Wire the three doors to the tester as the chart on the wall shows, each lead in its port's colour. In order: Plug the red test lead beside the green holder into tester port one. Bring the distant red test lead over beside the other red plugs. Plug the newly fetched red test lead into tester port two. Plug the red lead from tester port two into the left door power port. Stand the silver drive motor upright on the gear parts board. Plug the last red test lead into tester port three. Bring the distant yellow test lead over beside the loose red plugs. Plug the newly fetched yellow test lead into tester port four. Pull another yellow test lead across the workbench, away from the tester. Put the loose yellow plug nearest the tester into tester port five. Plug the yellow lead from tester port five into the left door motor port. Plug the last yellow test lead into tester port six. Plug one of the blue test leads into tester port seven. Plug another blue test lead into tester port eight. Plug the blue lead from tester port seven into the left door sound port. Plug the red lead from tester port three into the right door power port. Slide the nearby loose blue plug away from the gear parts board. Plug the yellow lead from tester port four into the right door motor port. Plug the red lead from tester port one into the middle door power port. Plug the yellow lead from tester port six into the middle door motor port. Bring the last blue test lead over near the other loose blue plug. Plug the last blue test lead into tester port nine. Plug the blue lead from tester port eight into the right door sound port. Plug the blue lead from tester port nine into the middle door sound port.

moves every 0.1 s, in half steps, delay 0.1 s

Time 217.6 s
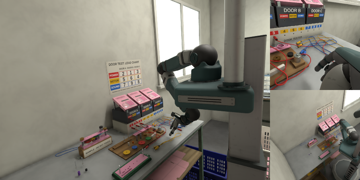C510 R548615469445583512518498598047t515504624i515590624m506543574e542515491

R420524411498442501500
R428526420498448501500
R446524438498460501500
R465516459500474500500
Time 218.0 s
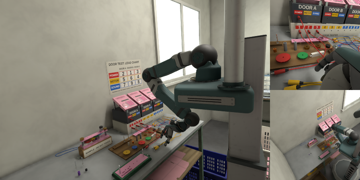C510 R533620450445583490480499598047t515504624i515590624m506543574e520520471

R483508480500486500500
R493504492
hold
hold
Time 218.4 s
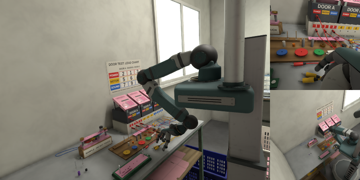C510 R530621446446583485472499596047t515504624i515590624m506543574e517520467

R495500515503504503500
R488500532507508508500
R481502548509512513500
R477502559512514516500
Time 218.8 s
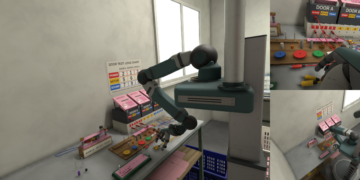C510 R528621451442581490475495597047t515504624i515590624m506543574e519520471

R477502559514514517500
R481506554515510514500
R488518535509506508500
R495526515504504505500
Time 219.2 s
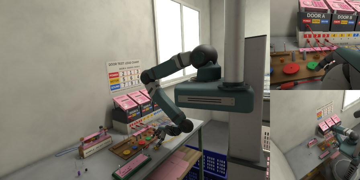C510 R523623463433575502485483597047t515504624i515590624m506543574e524523475

R508520493501500502500
R517510480
R518502479t498500500
R514500483
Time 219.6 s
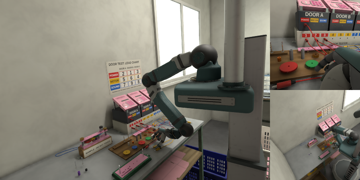C510 R525626461433574503485483597047t516505624i515590624m506543574e525528473

R506500489
R503502495500500500500t497499500
Rt497499499
Rt497498499
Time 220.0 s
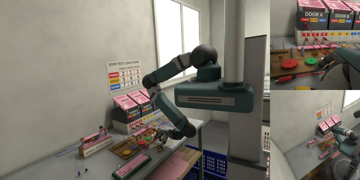C510 R526626459433574502484483597046t515506624i515590624m506543574e525529473

hold
hold
R500490500t497497500
R500478497499498498500
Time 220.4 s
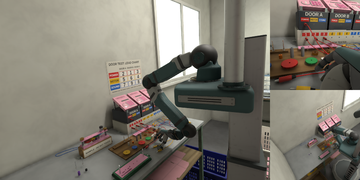C510 R526626459433574502484483597046t514505623i515590624m506543574e524528473

R499476480491494492500t501499500
R500480463481490485500t502500500
R500488460480490483500
R501494467485492486500t501501500
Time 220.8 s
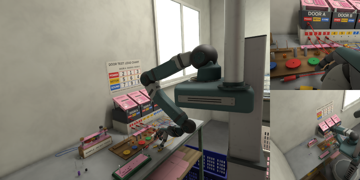C510 R526621454439579493479493598048t514503623i515590624m506543574e519520471

R500498482491494492500t501501500
hold
hold
R500500500500500500500
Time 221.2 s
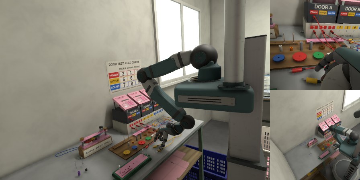C510 R527621450443581486476499597047t515505623i515590624m506543574e517518469

R503502503500502500500t500501498i500496495
R511508512500508500500t501508492i501488483
R518514524500514500500t501511484i501489484
R523518530500516500500t501511486i501491490
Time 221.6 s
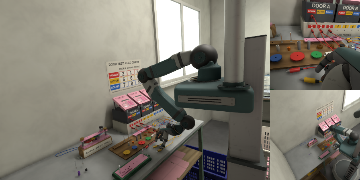C510 R529623454442581490482500598031t516514612i516577608m506543574e520519472

R523516530500516500500t500509491i501491498
R517510520500512500500t500509497i501489500
Rt501511499i501495500
R501500502t501507500i500498500
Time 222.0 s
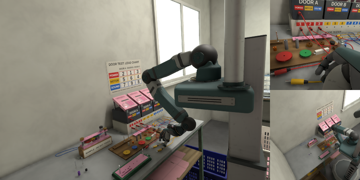C510 R532625457441581494489500599015t517526606i517567608m506543574e525521477

Rt500501499i501495498m500500499
Rt500496500i500497500m499500500
Rt500501500
Ri500499501
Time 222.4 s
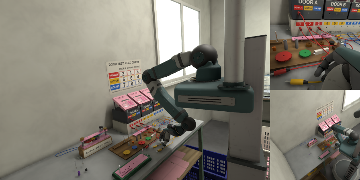C510 R532625457441581494489500599013t517526606i517565608m506543574e525521477

R493504501502496499500t500504500i500499500
R480508501502492499500t500501499i500497499m501500500
R469512501499490498500t501504499i501495498m501500498
R462516502499488498500t500501499i500498499m500501500
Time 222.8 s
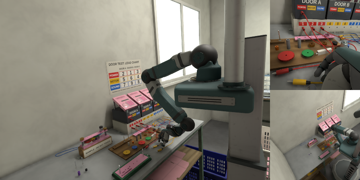C510 R528626457442581492485499599009t517529606i518562607m506543574e523520475

R467522502500490497500t501501501i500502501m500500501
R480526501502494499500t500500501
R493522501
R499514498
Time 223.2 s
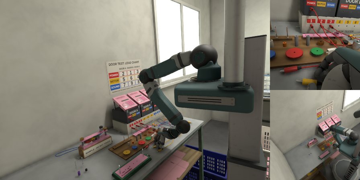C510 R523631458443582489480499598008t518530607i518564608m506543575e520521472

R500508500
hold
R500504500i499500500
Rt499499501
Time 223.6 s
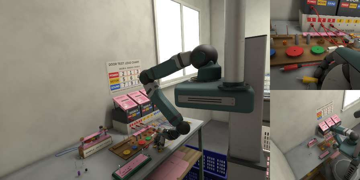C510 R523632457444582489480499598008t518531606i518564608m506543575e520521472

hold
Rt499504500i500495500
hold
R498504501500500500500
Rt499503500i500496500
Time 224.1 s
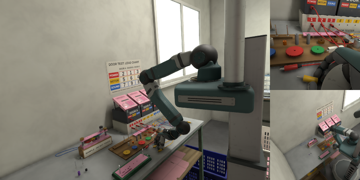C510 R523632457444582489480499598003t518534606i518559607m506543574e520521472

R496504501i500496501
Rt499498500i500499500
R496504501t500501499i501497499m500500499
Rt500504498i501495497m500500497
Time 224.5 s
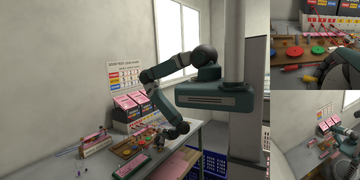C510 R523632458444582489479499598002t518534605i519558607m506543574e520521472

Rm500500497
Rt500505498i501495498m500500497
Rm500500497
Rm500500497
hold
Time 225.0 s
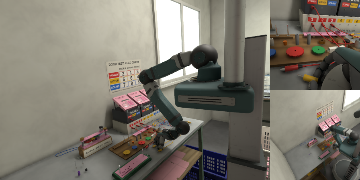C510 R523632458443582489479499598000t518535605i519557607m507543569e520521472

Rt500508497i501492497m500500497
Rt501514493i502486492m500500497
R500498500t502519489i504482488m500500497
R500488500i503483488m500501498
R500476500t501518490i503484490m500501498
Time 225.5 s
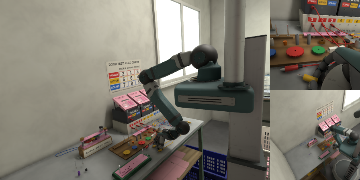C510 R523632458444582489479499598000t519535605i519556607m507543565e520520472

R500464500t501514493i503487493m500501497
R501456502t500510495i502491495
R505456506497504500500t500509495m500501498
R512456516494512500500
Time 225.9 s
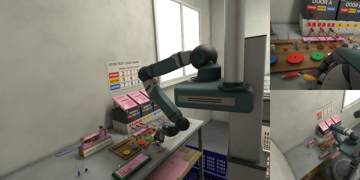C510 R523623458444582489481500598000t518535606i519556608m507545562e519513473

R526454533491524502500
R538450549487536503500
R547448560484542503500t501510495m500500501
R552450566484546503500t501511494i501489494
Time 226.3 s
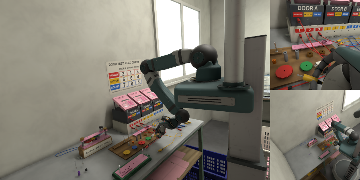C510 R530612468440580495503508600000t518535606i520556608m507545562e529500484

R560464569486548505500
R566480573487548503500t501513493i501488493
R569492573488546505500t502515491i501486491
R569496573490544504500t502517489i502484489
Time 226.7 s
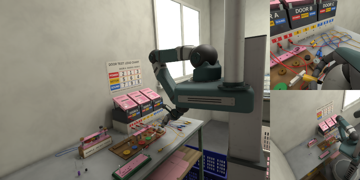C510 R541607481438578506532518593000t518535606i519556608m507545563e547488494

R570496574490542504500t503519488i504483488
R567496577491540505500t502520487i504482487
R554500583488538508500
R536502590485534510500
